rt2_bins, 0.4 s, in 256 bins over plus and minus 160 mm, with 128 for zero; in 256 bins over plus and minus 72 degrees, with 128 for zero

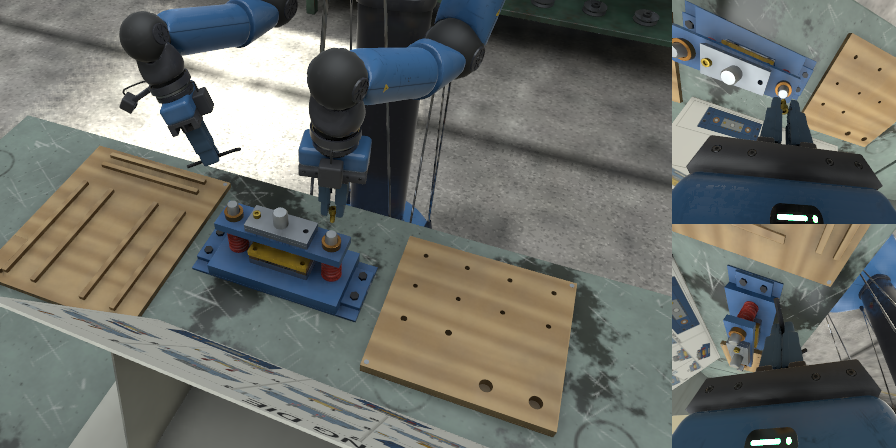R 399 -245 128, 12 37 -92, -93 -28 -23, 5. L 510 3 179, 3 -1 -100, -6 100 -1, 12. Base. Camera 1111 138 842, -64 -14 -75, -22 98 1

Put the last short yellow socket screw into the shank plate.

0 128 128 128 128 128 128 255 127 97 118 129 131 155 255 128 128 128
